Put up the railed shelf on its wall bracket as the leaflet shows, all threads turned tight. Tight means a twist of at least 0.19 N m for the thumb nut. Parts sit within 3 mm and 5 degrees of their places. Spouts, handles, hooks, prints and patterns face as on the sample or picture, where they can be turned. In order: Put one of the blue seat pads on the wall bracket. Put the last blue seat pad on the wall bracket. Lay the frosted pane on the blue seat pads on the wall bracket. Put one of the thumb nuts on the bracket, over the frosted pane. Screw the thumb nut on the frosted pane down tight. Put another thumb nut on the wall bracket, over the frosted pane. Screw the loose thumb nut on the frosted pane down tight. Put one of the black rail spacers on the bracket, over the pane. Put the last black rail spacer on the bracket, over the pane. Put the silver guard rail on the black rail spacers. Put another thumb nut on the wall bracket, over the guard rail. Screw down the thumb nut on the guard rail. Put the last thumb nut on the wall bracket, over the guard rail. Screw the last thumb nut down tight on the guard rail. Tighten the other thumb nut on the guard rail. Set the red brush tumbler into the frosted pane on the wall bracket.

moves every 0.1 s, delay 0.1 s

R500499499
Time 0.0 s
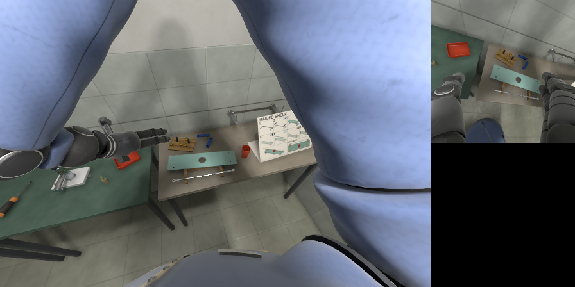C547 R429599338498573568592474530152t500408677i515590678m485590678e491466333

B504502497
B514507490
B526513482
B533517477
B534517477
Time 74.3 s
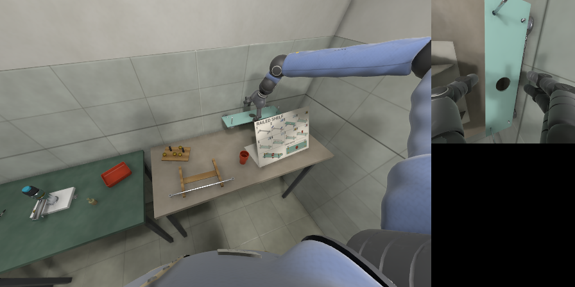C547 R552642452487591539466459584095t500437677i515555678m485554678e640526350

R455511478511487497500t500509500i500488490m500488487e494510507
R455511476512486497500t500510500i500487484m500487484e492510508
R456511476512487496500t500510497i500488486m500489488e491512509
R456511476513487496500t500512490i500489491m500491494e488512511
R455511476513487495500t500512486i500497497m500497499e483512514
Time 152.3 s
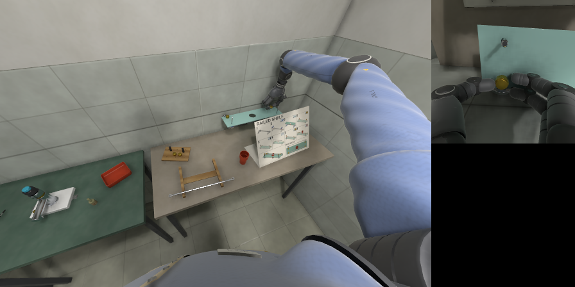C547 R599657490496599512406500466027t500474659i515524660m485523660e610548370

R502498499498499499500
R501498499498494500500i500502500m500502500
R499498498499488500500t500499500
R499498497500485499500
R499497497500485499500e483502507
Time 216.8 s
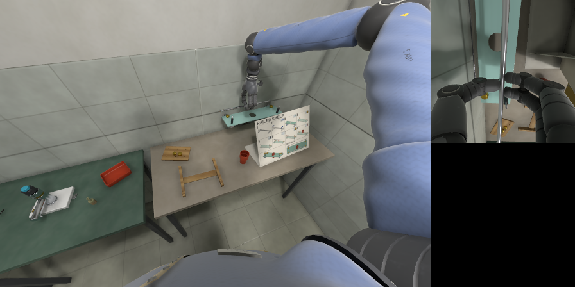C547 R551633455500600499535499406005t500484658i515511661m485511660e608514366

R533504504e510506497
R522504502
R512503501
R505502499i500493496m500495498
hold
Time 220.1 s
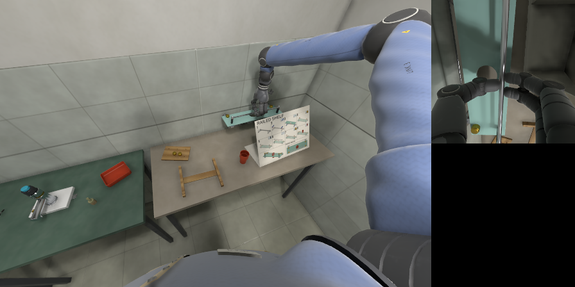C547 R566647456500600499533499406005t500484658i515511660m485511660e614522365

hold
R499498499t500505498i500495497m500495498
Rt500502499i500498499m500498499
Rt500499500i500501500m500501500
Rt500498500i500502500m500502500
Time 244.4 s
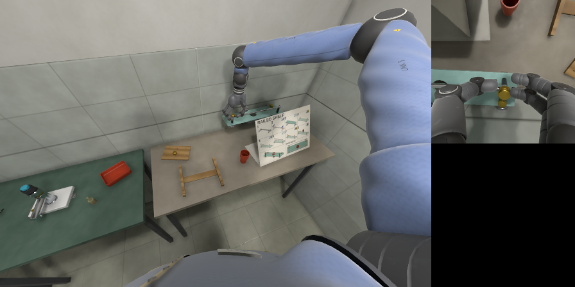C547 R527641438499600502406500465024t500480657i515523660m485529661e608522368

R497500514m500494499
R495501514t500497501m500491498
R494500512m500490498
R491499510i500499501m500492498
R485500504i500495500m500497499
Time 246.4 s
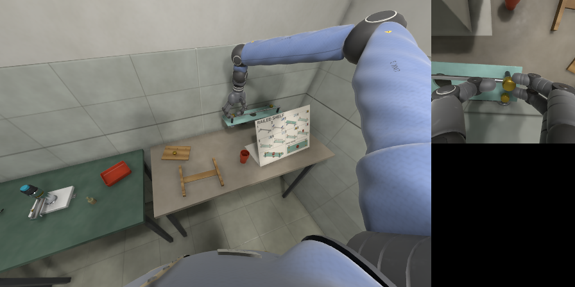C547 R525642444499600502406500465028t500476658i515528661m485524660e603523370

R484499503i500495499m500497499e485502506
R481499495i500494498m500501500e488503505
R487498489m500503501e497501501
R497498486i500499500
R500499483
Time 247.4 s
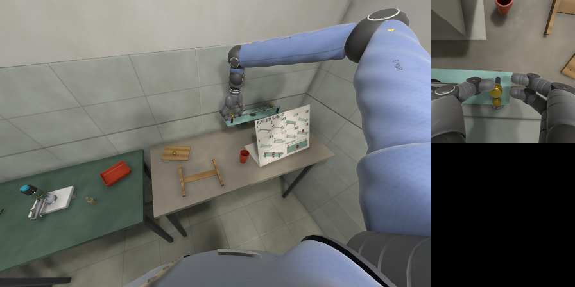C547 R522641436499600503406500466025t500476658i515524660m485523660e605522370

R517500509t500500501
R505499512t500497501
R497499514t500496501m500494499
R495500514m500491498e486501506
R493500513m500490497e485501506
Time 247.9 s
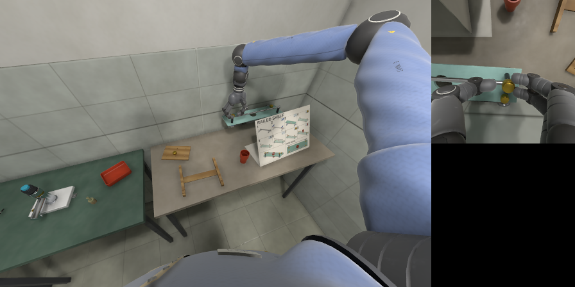C547 R526642442499600502406499465028t500476658i515525660m485528661e605523370

R491499509e486503506
R492500499i500495499m500498499e494504503
R495499488i500494499m500502500e503501499
R497499488m500503501
Ri500498500m500502501
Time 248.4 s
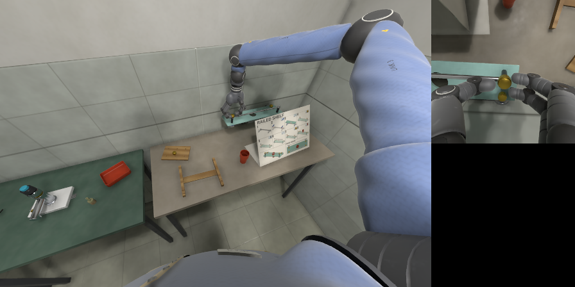C547 R523642441499600502406500465025t500475658i515523660m485523659e603522370

Ri500501500
hold
hold
hold
R493498500501500500500
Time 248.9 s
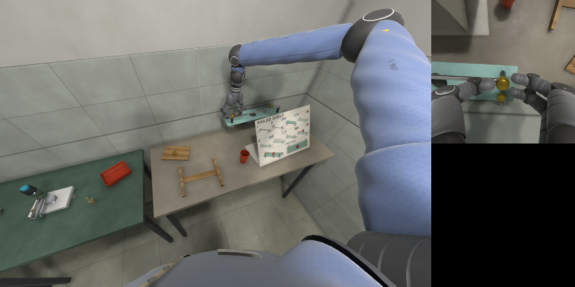C547 R523642441499600502406500466026t500475658i515524660m485523660e603522370

R488498501
R491498496
R497498489
R499499483t500505499
R499499482t500506499
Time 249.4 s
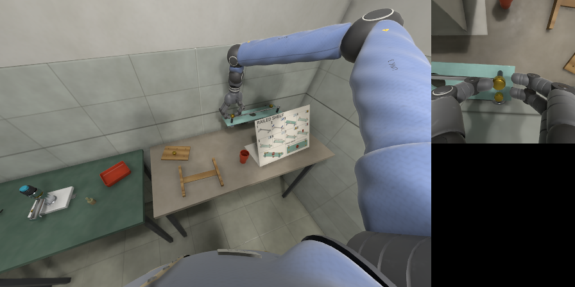C547 R521641438499600503406500466031t500470660i515524660m485523660e603522370

R504499486t500508498
R511499493
R516499501t500503499
R514499507500500501500t500499500
R506499509t500497501e498501501
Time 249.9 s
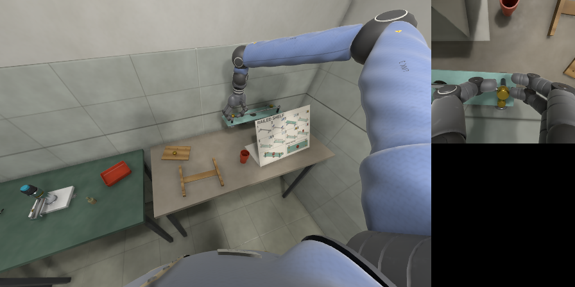C547 R526641437499600503406500466024t500478658i515524660m485524660e609523368

R499499510
R497500512m500494499
R496501512m500493498
R493501508m500492498
R488500502m500492498
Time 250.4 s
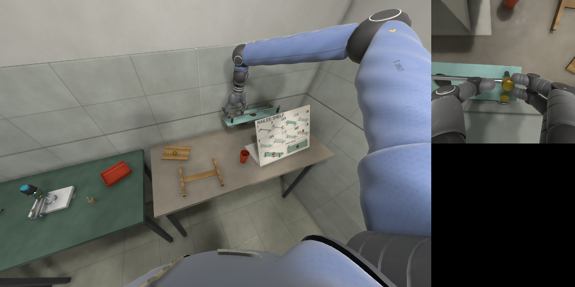C547 R525641442498600503406499465027t500475659i515524660m485524660e605523370

R484498499i500499500
R484497496m500501500
R492498491m500503501
R499498487t500503499
R500499483t500505498
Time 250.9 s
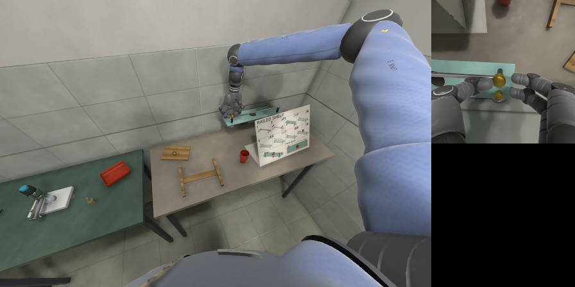C547 R521641440498600504406500465030t500470660i515524660m485523660e603523370

R499500482t500506497
R504500485t500507497e508500497
R511499492t500508497
R515498500t500503499
R514499506t500499501
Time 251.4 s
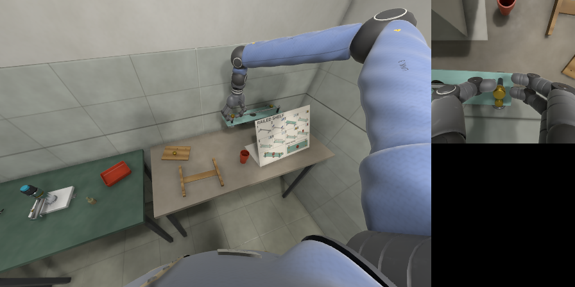C547 R525641436498600504406499465023t500478657i515524660m485523660e609522368

R506499510
R499499511t500498501
R496500513m500495499
R496501513m500493498
R493501508m500492498
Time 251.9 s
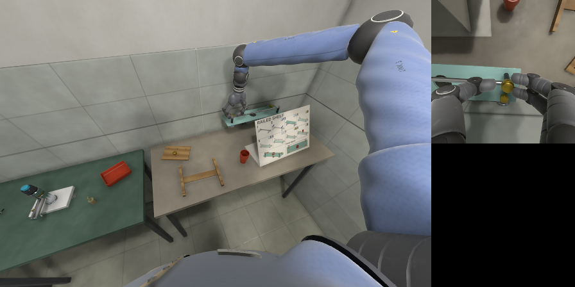C547 R526641442498600503406499465027t500476658i515524660m485527661e606523370

R488499501
R484499500m500495499
R483499498m500499500
R491499492m500502500
R498498486m500503501e504498498
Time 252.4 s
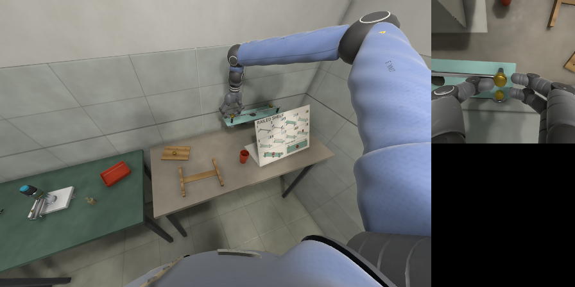C547 R520641442498600503406500465028t500471659i515523660m485521659e601524371

R500499482t500505499
R500500480t500506499
R504500485t500507498
R511499493t500507498
R515499501t500502499
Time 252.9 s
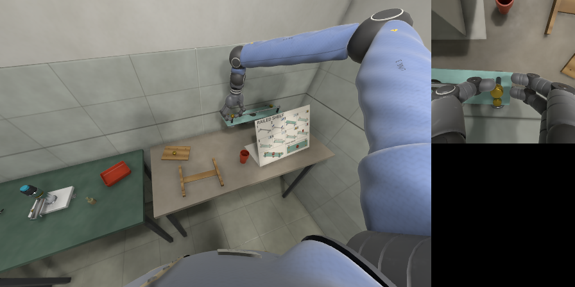C547 R522641435498600504406500465025t500476658i515523660m485523660e606522369

R514499506t500499500
R506498509
R499498511
R496500513m500494498
R497501512m500493498
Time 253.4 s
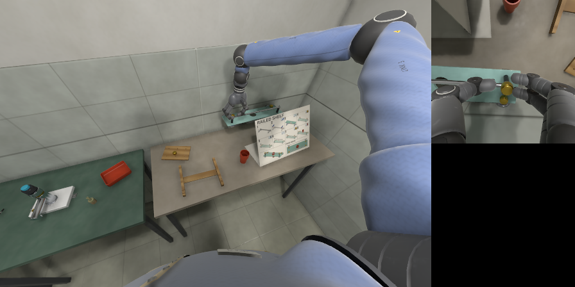C547 R526641441498600503406499465028t500476658i515523660m485528661e607523369

R493500507m500492498
R489499501m500493499
R490498499m500494499
R493498496i500502501m500499500
R497499495m500502501
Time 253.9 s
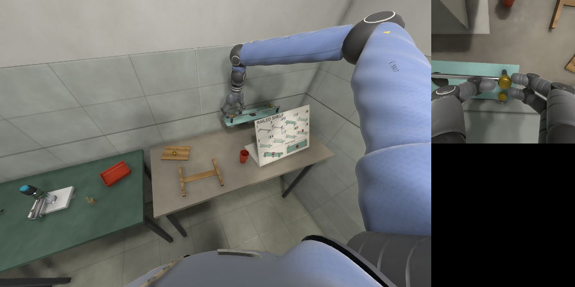C547 R522641442498600503406499465024t500475658i515523660m485520659e604524370

Rm500503501
Rt500499500
hold
Rm500501500
hold
R500499499499500499500t500498500i500502500m500503500
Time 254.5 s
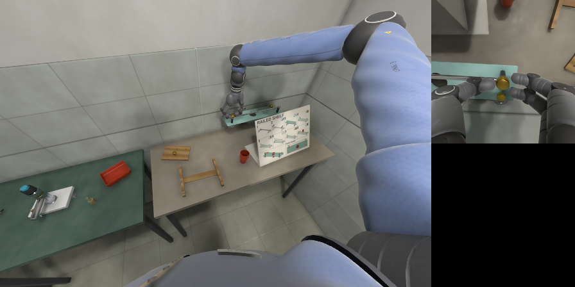C547 R523641441498600503406499465026t500475658i515524660m485523660e604524370

R502499500497500498500
R502499500496507498500i500502500e488502505
R500499500498520499500e493503503
R499500498500522500500e495500502
R500500498500512500500e495495501
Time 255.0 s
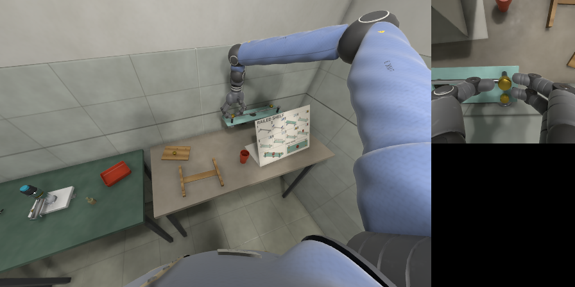C547 R524642441500600499402500479030t500473658i515526660m485526660e601523371

R500499499
R499499499
hold
hold
R498499499t500505500i500496500m500496500
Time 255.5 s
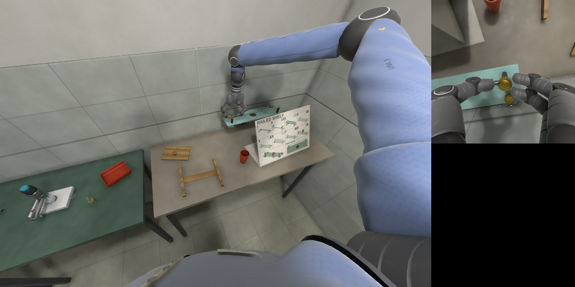C547 R524643441500600499401500489030t500473658i515526660m485526660e600522371

Rt500506500i500495500m500495500
R499498499i500495500m500495500
Rt500503500i500495500m500495500
Rt500502500i500495500m500495500
Rt500502500i500499500m500495500
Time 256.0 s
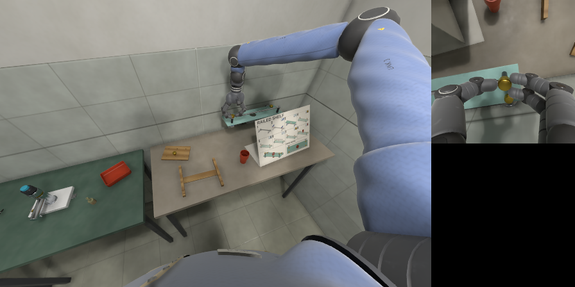C547 R524643442500600499401500489018t500479658i515520660m485519660e600522371

Rt500498500m500498500
R499499499500501500500t500504497i500495497m500496497
R499499499500508500500t500509494i500490495m500493495
R500498499500515500500t500511494i500490495m500492495
R500498499501518500500i500490496m500492496e500505501
R500498499501519500500t500510496i500490496m500491497
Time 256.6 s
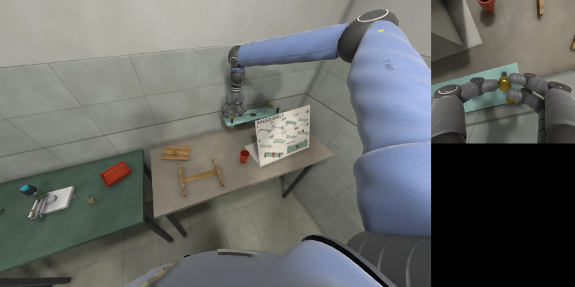C547 R523643441500600499400500504014t500481657i515518659m485517659e601523371

R500498499500519500500t500512495i500488495m500490496
R500498500500519500500t500513493i500487494m500488494
R500498500500519499500t500514492i500486493e496502502
R500498500500519499500m500488494e493493501
R500498500500520499500
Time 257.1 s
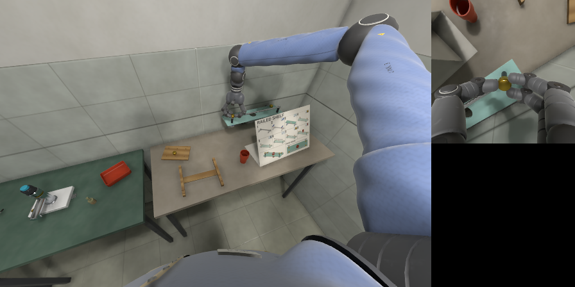C547 R523643441500600499408500538014t500481657i515518660m485517660e601523371

R501498500500520500500e499503501
R501498500500519500500
R502498500500519499500
R502498500500520499500
R502499500500520499500e497499501
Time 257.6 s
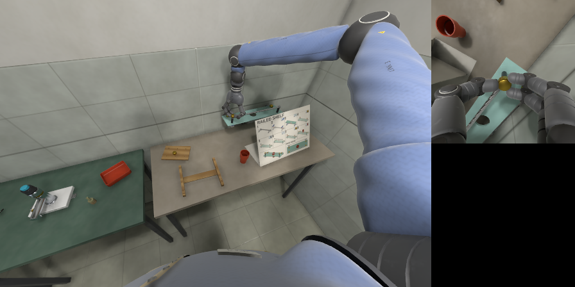C547 R524642441500600499426500568014t500481657i515518660m485517660e602525371

R502499500500520500500e495491500
R502499500500520500500
R503499500500520499500t500513493m500486493
R504499500500520499500
R504499500500520500500
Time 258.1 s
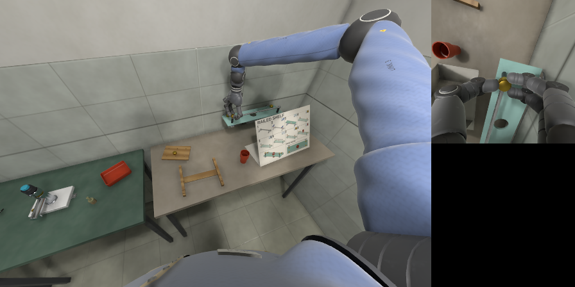C547 R523642441500600500454500589013t500481657i515516660m485519660e602524371

R504499500500520500500
R505499500499521500500e500505501
R505499500499521500500
R505499499500521499500
R506499499500519499500
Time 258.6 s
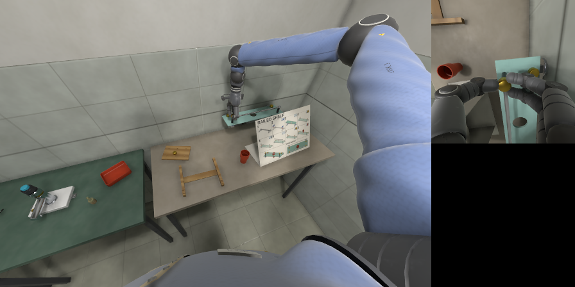C547 R523642441500600499488501599013t500481657i515514660m485520661e603526371

R506499499500512500500
R507499499500506500500
hold
hold
R506499499t500507497i500496497m500491496e500500500
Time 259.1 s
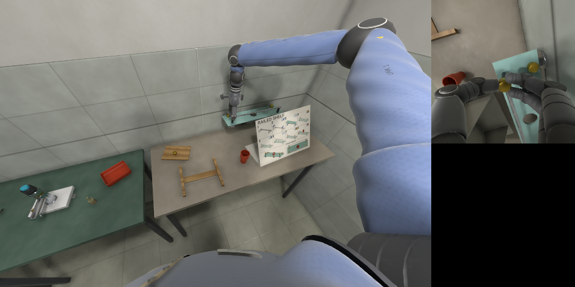C547 R523642441500600500501500600012t500481657i515513660m485520661e603527371

R505499499t500500501i500501500m500499500e498496500
R504499499t500498500i500502500m500501500e498497500
R505498499t500497500i500503500m500503500
R505494499t500496500i500504500m500504500e501497499
R505489499500500500500t500491502i500513499m500508499e499489498
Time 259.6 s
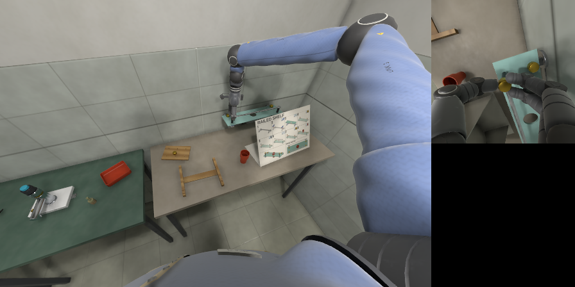C547 R523642441500600500502500600017t500479657i515514660m485522661e602524371

R504482499500495500500t500492501i500516499
R501477499500489500500i500515499m500504499
R498478499500485499500i500506500
R496481499500483498500i500500501
R496483500501482498500i500497501m500499500e491486499
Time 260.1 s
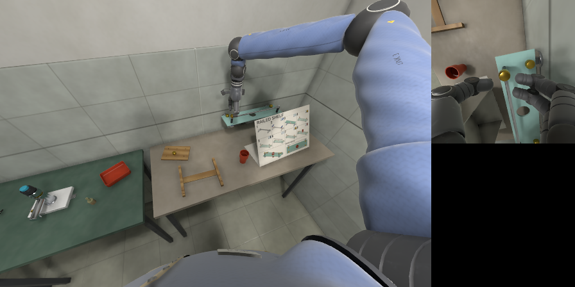C547 R523633441501600500484500599037t500470658i515531660m485529660e599516370

R498485500501483499500e493487499
R499486499500486499500
R500491498500491499500
R499495499
R499497499500499500500
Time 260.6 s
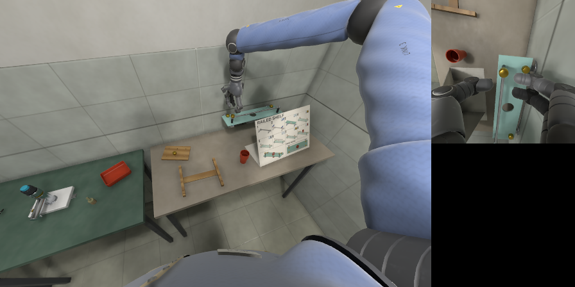C547 R523627441503600501460500592035t500470658i515528660m485528660e598510369

hold
hold
hold
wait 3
R494501497
R489504495
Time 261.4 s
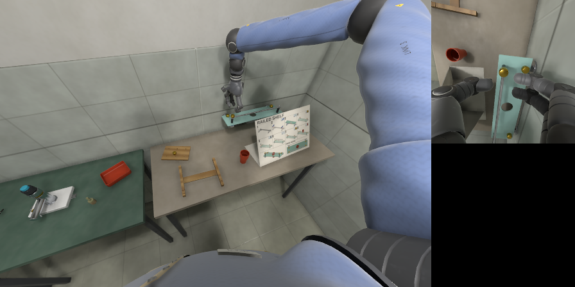C547 R523627441503600501460500592035t500470658i515528660m485528660e598510369

R480508491501499500500
R473512488503498501500
R470514486507495502500e499509503
R471514485510491504500e509508499
R474512486513489505500e516509497
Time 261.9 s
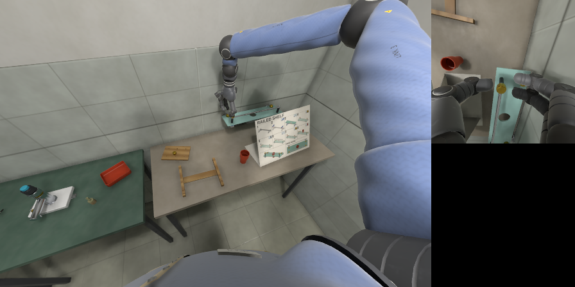C547 R512633437501600506457495590035t500470658i515528660m485528660e596513370

R477511487514489506500e517510497
R477510488515489505500
R477510488515489504500
R476511488515489504500
R477511488516489503500
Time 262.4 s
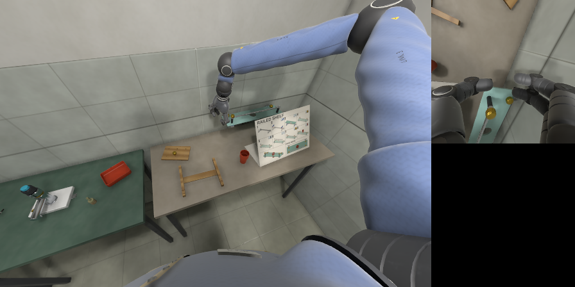C547 R499640431490595530441470575035t500470658i515528660m485528660e602517369

R477511488516490502500e503513502
R476511488516490502500e500514503
R476512488516490501500e499516504
R476512488516490500500e495519506
R475512488516490499500e492520507
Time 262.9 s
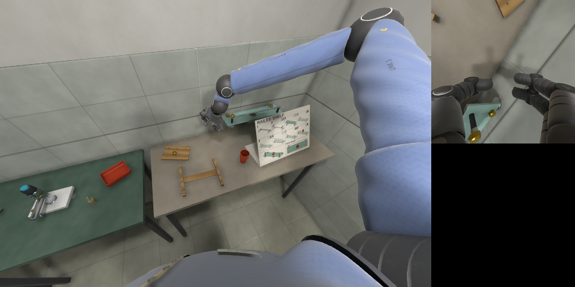C547 R486646426478582553430449550035t500470658i515528660m485528660e602523371

R473513487515490498500e488520508
R470514486513489495500e478516510
R468515485510488492500e468513512
R467514486504489490500e461504511
R467512487498489488500e458497509
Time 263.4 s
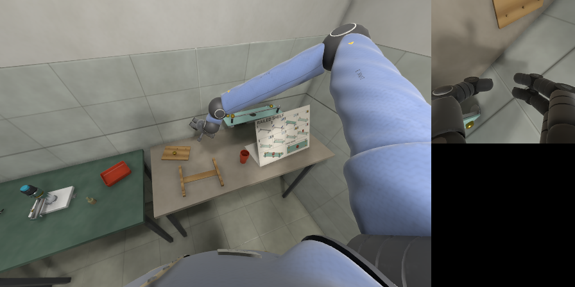C547 R471654419471569567419445521035t500470658i515528660m485528660e589531376

R470510488493490487500e459494507
R473509490491491487500e461493505
R474508491490490488500e463491503
R475508491489490488500
R475508491488491488500
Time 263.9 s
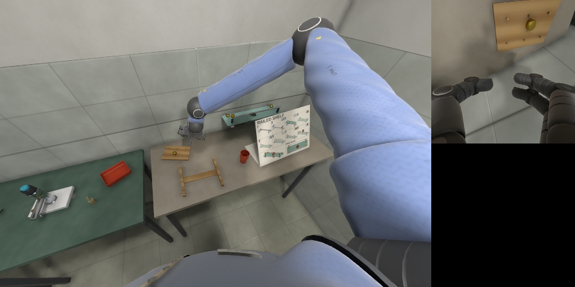C547 R456660413476581553406467508035t500470658i515528660m485528660e567527379

R475508491488491489500
R476509491488490490500
R476509491488489490500e464504500
R475509492487489491500e461505499
R476509492487490491500
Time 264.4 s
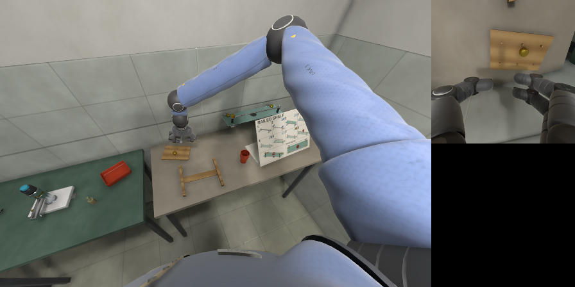C547 R443666408487594530401488494035t500470658i515528660m485528660e547526379

R476510492487490492500
R476511492487490493500
R476514492489491494500
R478517492491492495500
R484514494495495497500
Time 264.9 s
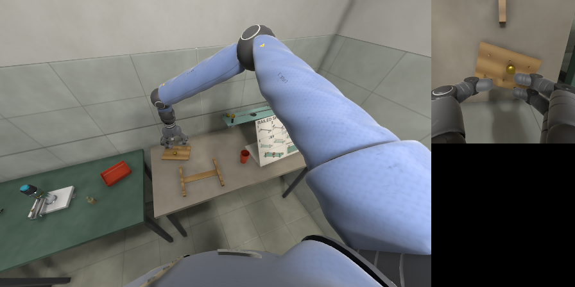C547 R431673403498600505403499477035t500470658i515528660m485528660e526532377

R493510496498498499500e483509497
R498504498e493506499
Re498505500
R500499499
hold
